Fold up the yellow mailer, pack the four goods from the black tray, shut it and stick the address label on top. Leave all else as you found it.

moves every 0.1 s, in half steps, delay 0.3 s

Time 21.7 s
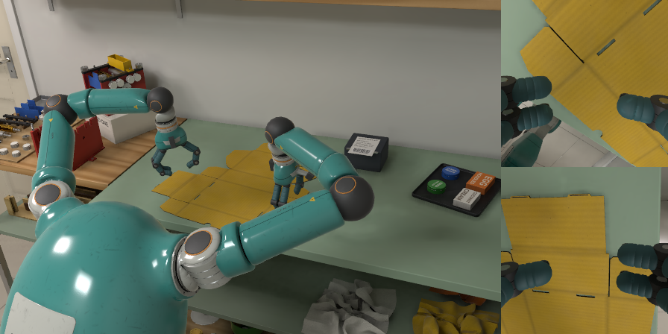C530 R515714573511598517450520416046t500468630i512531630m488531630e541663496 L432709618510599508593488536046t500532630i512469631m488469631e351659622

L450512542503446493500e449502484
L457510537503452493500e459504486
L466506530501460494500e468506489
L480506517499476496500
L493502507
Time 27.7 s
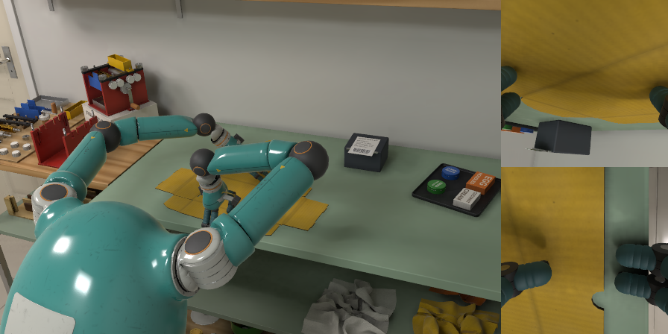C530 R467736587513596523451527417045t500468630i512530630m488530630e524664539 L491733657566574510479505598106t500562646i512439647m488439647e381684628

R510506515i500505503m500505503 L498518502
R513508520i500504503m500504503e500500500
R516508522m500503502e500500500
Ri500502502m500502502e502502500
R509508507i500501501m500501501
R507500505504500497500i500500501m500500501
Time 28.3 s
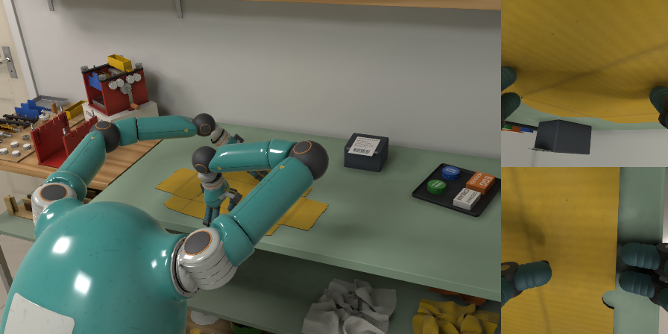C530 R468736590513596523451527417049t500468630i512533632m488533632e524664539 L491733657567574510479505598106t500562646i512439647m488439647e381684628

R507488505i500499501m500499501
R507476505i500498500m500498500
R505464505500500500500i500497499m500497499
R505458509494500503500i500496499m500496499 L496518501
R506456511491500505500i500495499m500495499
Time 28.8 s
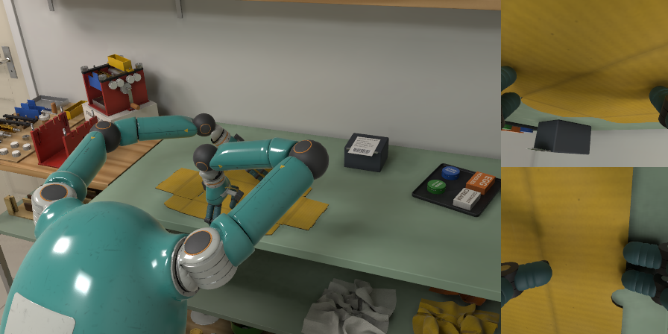C530 R469733590514596524451528417051t500468630i512535633m488535633e524662538 L491733657567574511479505598106t500562646i512439646m488439647e381684628

R508456515487500508500i500494498m500494498 Lt500500499
R511456517483500511500i500494498
R514454522479500511500i500493498m500493498 Lt500499500
R514452526479500511500i500493498m500493498e487490508
R515448530478500514500i500493497m500493497e482488513
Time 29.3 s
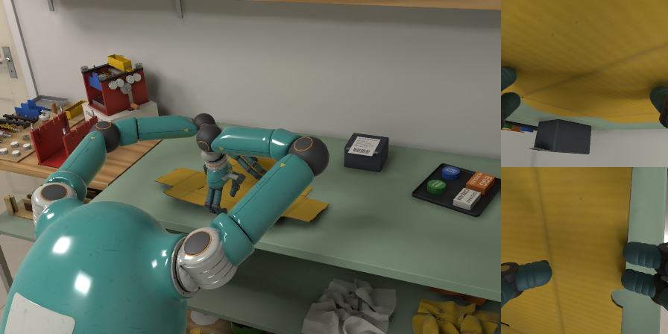C530 R471722592508599514450517415050t500468630i512534632m488534632e524660537 L491733657567574510479506598106t500563645i512439646m488439647e382684629

R520446535474500516500i500492497m500492497
R525446545470500517500
R525452547472500516500i500493498m500493498 Lt500498501i500500501
R517470534483500511500m500492498
R508496515i500492498 Lt500497501
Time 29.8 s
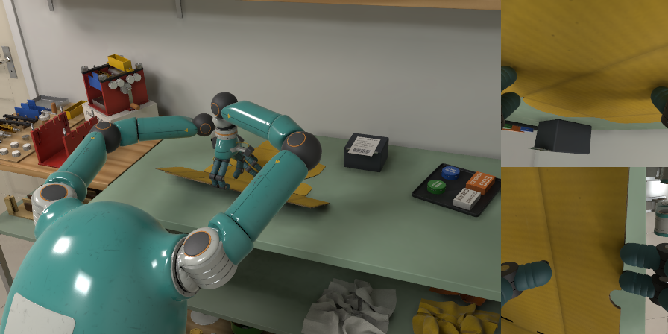C530 R475708599495599491450490414048t500468630i512533631m488533631e518658542 L491733657567574510479505598107t500563645i512439646m488439647e382684629

R495526493513502494500
R484548472526502486500m500492498 Lt500497501
R480556463532500483500i500492498
R480548461530500483500m500492498 Li500500499
R486524464530500483500
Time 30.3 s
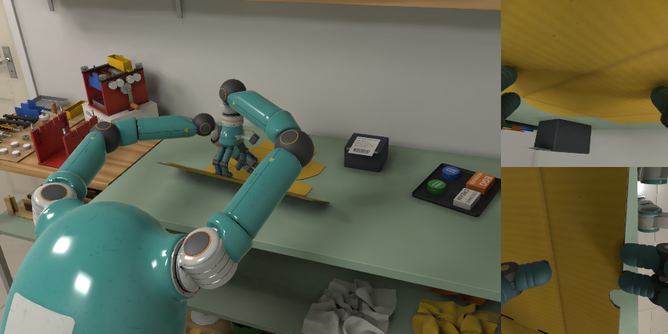C530 R474708598495600492450491414047t500468630i512532630m488532630e518658542 L491733657567574510479506598106t500563645i512440647m488439647e381684629

R491500465532500483500i500499500m500499500 Lt500496501
R493488467530500483500i500504502m500505502
R496486472526500484500i500506502m500506502
R500492484515500492500
R499498496504500497500
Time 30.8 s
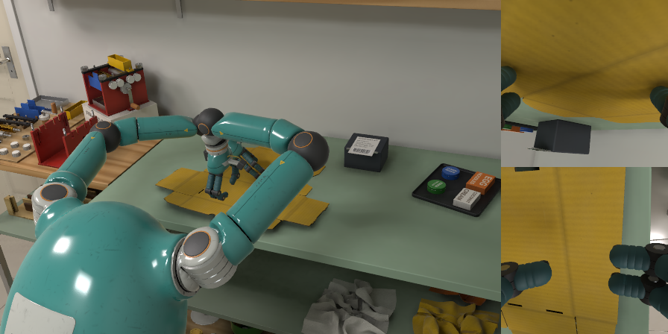C530 R471713589511597521451524416041t500468630i512526629m488526629e524654532 L491733657567574511479505598106t500562645i512439646m488439647e381684629

hold
Rm500501500
Lt500496501i500501501
hold
R502502502
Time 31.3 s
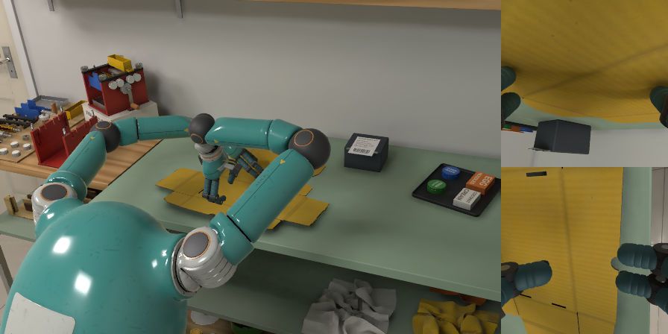C530 R470712587515595527452531418046t500468630i512531630m488531630e524652531 L491733657567574511479505598106t500562645i512439646m488439647e381684629

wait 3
R513506508506510513500 L494498499t500490500i500508500m500509500
R526512514513520530500e542522455 L490472504t500488500i500512500m500512500
R535516517518528540500 L482436515492492499500i500511500m500512500
R535516517521532545500 L470414531487482496500t500494500i500511500m500512498
R535518517522532547500 L457430549478470491500t500496500i500510496m500507499
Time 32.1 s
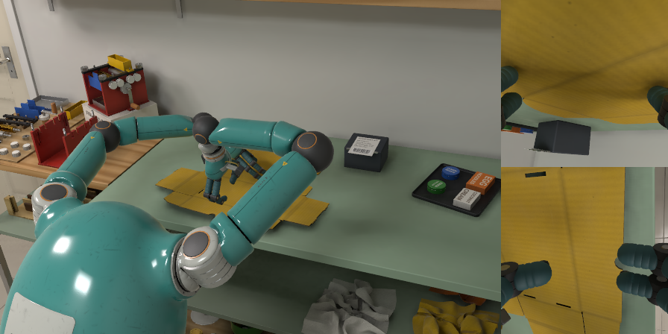C530 R473713589507595530443529423046t500468630i512531630m488531630e528654526 L490731658566575509479506598092t500555646i512445647m488446647e381683628

R538520520522532547500 L451452564474460490500t500496500i500505500m500506498
R538520520522532547500 L446466571472454488500t500494497i500504496m500504497
R537520518522532547500 L448466571470452488500t500496500i500505499m500506499
R535526517522532547500 L450472569470454488500t500484499i500517495m500515496
R533534519521532545500 L456480566470454487500t500498497i500500499m500500499
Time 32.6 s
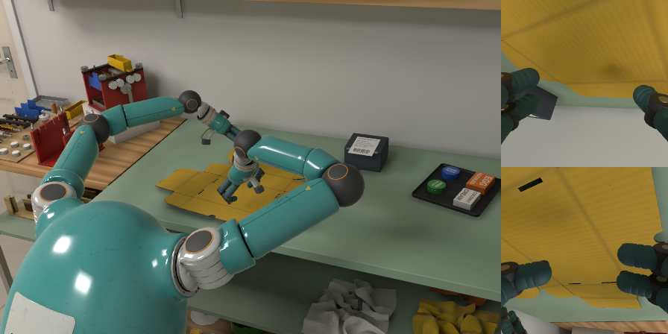C530 R482718594480584550415510449046t500468630i512531630m488531630e541667507 L479714671568572515453527584072t500547645i512457645m488458644e372677629

R525558514515522532500e511534468 L465498560470454487500t500491499i500504500m500504500
R511578506509510517500e508532489 L474516553470454487500t500505498i500492501m500492501
R503572504e505528505 L483532545471456484500t500504499i500495500e496506503
R500550502500502502500 L490544540471458484500e505510503
R500524500 L498550529478464487500t500502499e507520505
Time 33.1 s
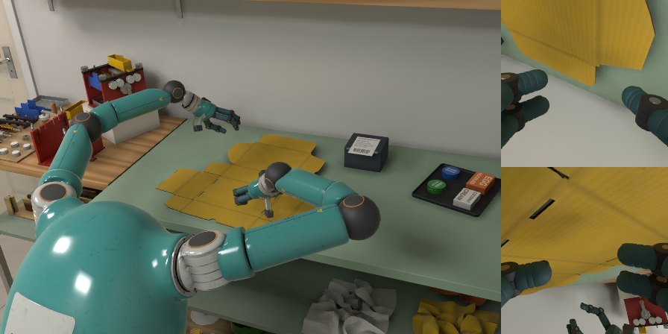C530 R489730598468567567406486469046t500468630i512531630m488531630e545677496 L468711688568569525429554546056t500537643i512464643m488464643e369677629

L505560517482474491500e509526505
L509554509
R502510498 L510542502498496498500
L508526497
Ri500500501
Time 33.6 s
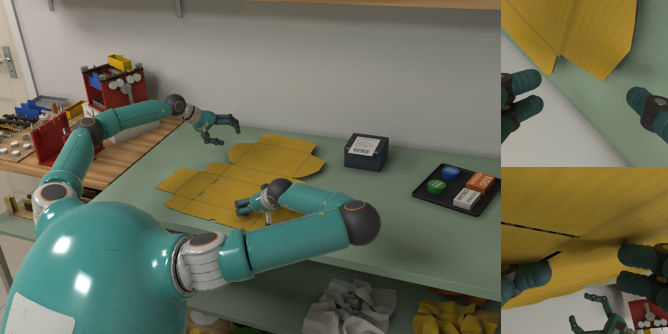C530 R489736598468566568406486470046t500468629i512531630m488531630e546679497 L467724695568567531427567515065t500542642i512459643m488459643e370682630

hold
Ri500500502
R502512498 L504500499
R502516498 L517500493
R502522500i500501502 L532500485
Rt500500501 L540500482
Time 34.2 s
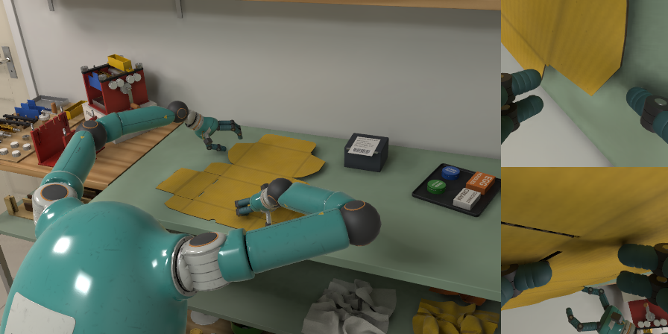C530 R489736598468566568406486470046t500468629i512531630m488531630e546679497 L468727695568567532427567514065t500542642i512459643m488459643e371683630

R502522498498500498500 L538500484500502500500
L526502488500502500500
Ri500501503
hold
Lt500498500
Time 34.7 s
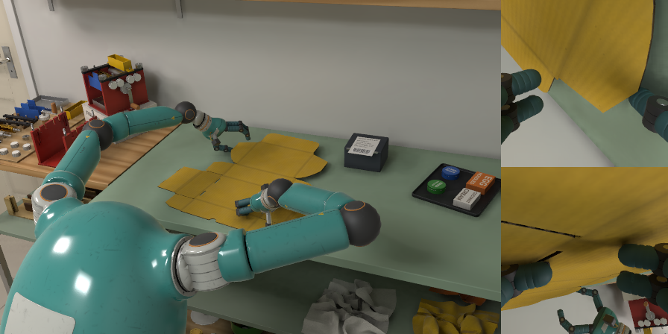C530 R489736599468565569406486470046t500468629i512531630m488531630e546680497 L476727691568567531427567515067t500543642i512459643m488459643e377682629

hold
Rt500499502i500501503
L502502502
hold
Ri500501503
Lt500499499
Ri500502504
Lt500499499
L502498498506506497500t500500501i500505493m500508488
L500494488515516490500m500510488
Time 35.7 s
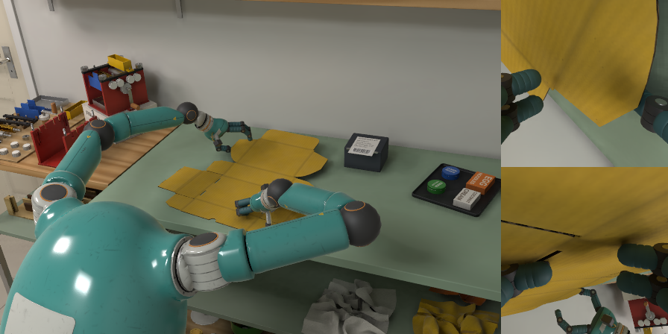C530 R489736598468565569406486470046t500468629i512531630m488531630e546680497 L477727691568567531427567515065t500542641i512459643m488459643e377682629

L498490476524526482500i500504493m500504493
Ri500503503 L499488470529534477500i500504493m500502496
L499486468531538475500i500504495m500501498
L499486468532540473500t500491499i500503501m500504499
L497482466532540473500t500480495i500508501m500509498
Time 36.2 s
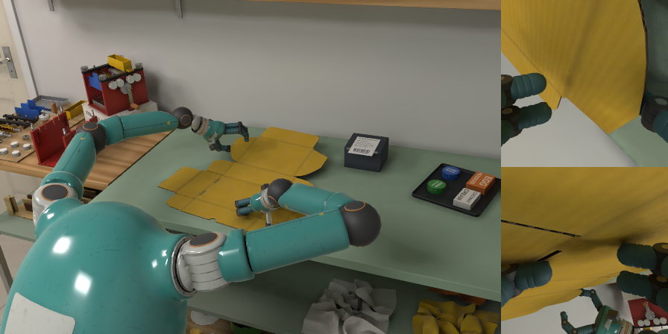C530 R489735598468565569406485470046t500468630i512531631m488531630e546680497 L477725686580553528440570538059t500543642i512465634m488467633e368687630

L492478465532540473500t500470491i500514499m500515496
Ri500503503 L489468455532540471500t500473490i500516496m500514495
L483460444530540471500t500484494i500514492m500515494
L473452433530542473500t500519500i500490499m500488503
Ri500503503 L461450421533542477500t500523493m500485504
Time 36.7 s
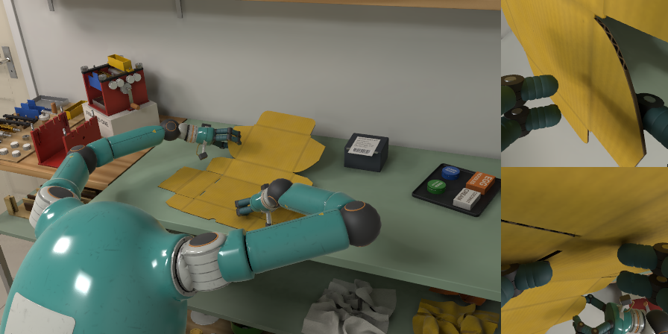C530 R489735598468565569406486469046t500468630i512531630m488531630e546680497 L476719675596527507477564573021t500518636i512479632m488481628e358707629

L452456412533542481500t500524491
L445468407536540484500t500512490
Rt500498502 L443486406539538488500
Rt500497502 L442504404541536490500t500500499
L443524406541528494500t500496502
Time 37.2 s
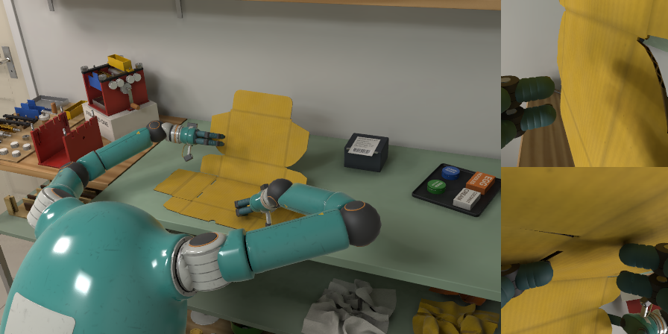C530 R488736598467565568406486469046t500469630i512532630m488531630e546680497 L465707653596510475519540590054t500541627i512470631m488470631e349716626

L446542411540518496500t500494503
L456546426534512499500t500492503
Ri500501504 L470542448526506500500t500492502
Rt500496502i500500504 L488522478t500492501
L508494513494502499500t500493501
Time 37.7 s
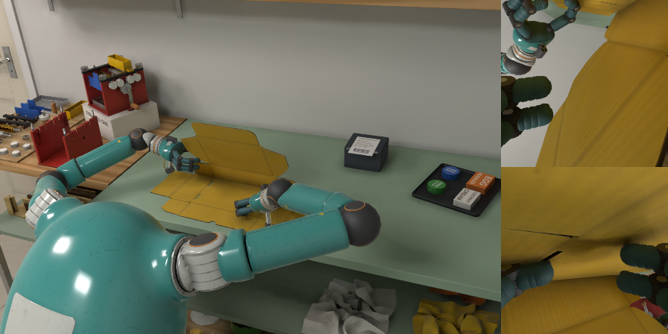C530 R488736598467565569406486469046t500469630i512533630m488531630e546680497 L450713628589518459541504591053t500540628i512469631m488469631e332719620

L528470548478498501500t500494501
L546456574464492504500
L556460588458484504500
Ri500500503 L562474598457474507500
L547492606459468508500t500500501
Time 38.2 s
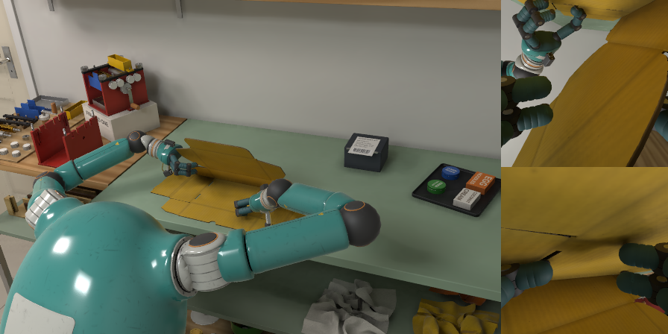C530 R488735598467565568406486469046t500468630i512532631m488531630e546680497 L453710633590515459540512591044t500530630i512469631m488469631e337718622

L520506614463466510500t500501501
L483514612471470509500t500502500
L445516602481478507500t500502499
Rt500496501 L430518582491488507500
L440524556504496514500t500501499
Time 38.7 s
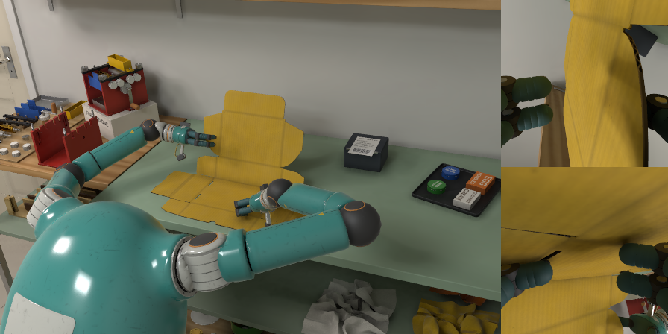C530 R488735598467565568406486469046t500468630i512532631m488531630e546680497 L460708661597511479514545588044t500531631i512469631m488469631e348715626

Ri500500502 L462532528518506522500
L484540499531516530500
L495544483540522534500
L499546478542524536500
L499546478540524536500
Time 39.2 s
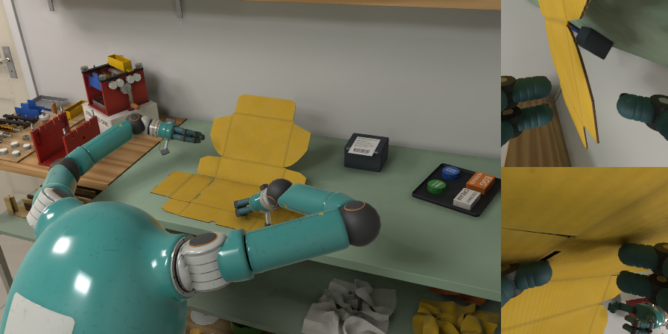C530 R488735598467565568406485469047t500468630i512532630m488531630e546680497 L447715673594527480508539592046t500532630i512469631m488469631e346710627

L499546478540524536500
Rt500497502 L501544480538522535500
Ri500499503 L501538482533518529500
L500526488523514521500
L499512496
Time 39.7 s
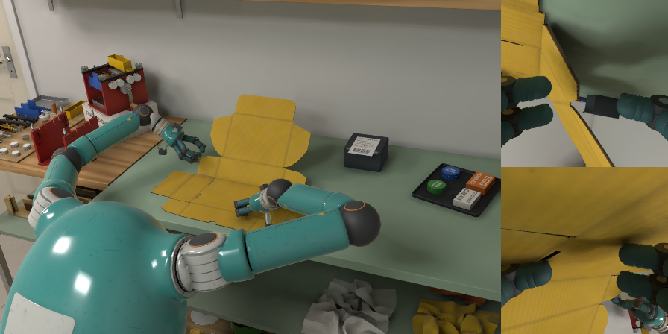C530 R488735598467565568406486469047t500468630i512532630m488531630e546680497 L445728667574564478522508597046t500532630i512469631m488469631e349702629

L502506500503502504500
hold
hold
L510508486498494500500
L517514469498490500500
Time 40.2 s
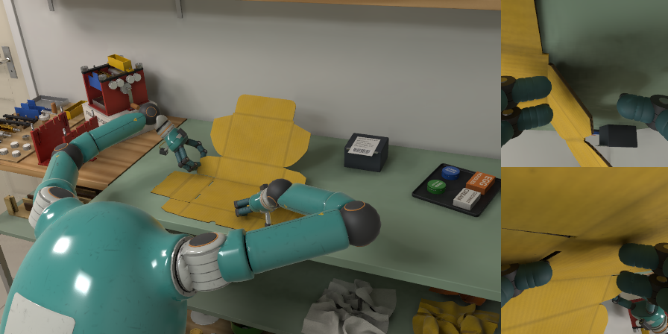C530 R488735598467565568406486469046t500468630i512532631m488531630e546680497 L445731665566573481528499596046t500532630i512469631m488469631e350700629

L518518457498490500500
L513514453498492500500
L501498453
L491482453
L492472451
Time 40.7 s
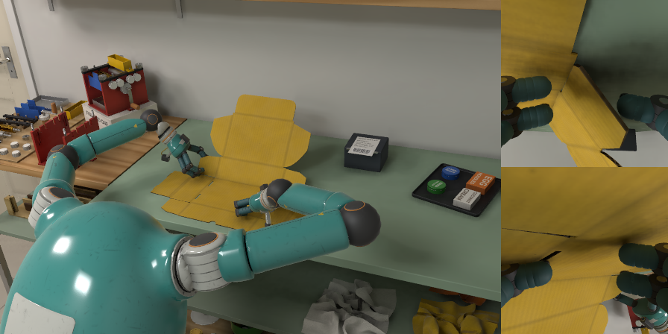C530 R488735598467565568406486469046t500468630i512532631m488531630e546680497 L448734656567572485521501598046t500532630i512469631m488469631e345701628

Rt500498501i500499502 L506470448
L525470450
L544474455
Rt500498502 L562486466t500498499
L572496481
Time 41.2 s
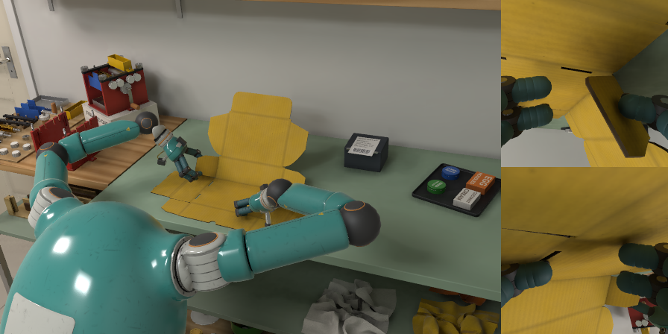C530 R488735598467565568406486469046t500468630i512532630m488531630e546680497 L449727643567572485520501598047t500533630i512469631m488469631e340697627

Ri500498502 L568506493
L551512500
L509512507
L466504513
L430500519
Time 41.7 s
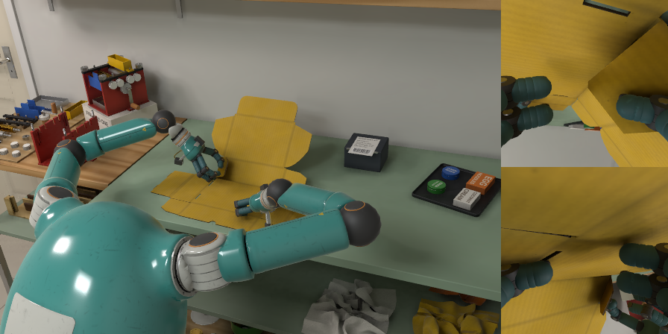C530 R488735598467565569406486469046t500468630i512532631m488531630e546680497 L464726638567572485521501598045t500532629i512469631m488469631e354698630

L416500519t500501500
L426500518
Ri500497502 L443500513500500500500
L471502507
L492502503
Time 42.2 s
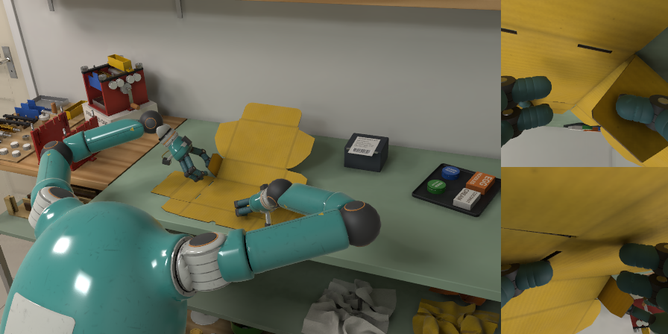C530 R488735598467565569406486469046t500468630i512532631m488531630e546680497 L448726641568572485520501598045t500532629i512469631m488469631e339696626

hold
hold
hold
Rt500497501i500497502
R506510501t500493507i500505511m500508509 L497496492503502504500
R506488499t500484517i500513519m500514516 L486488474509506509500
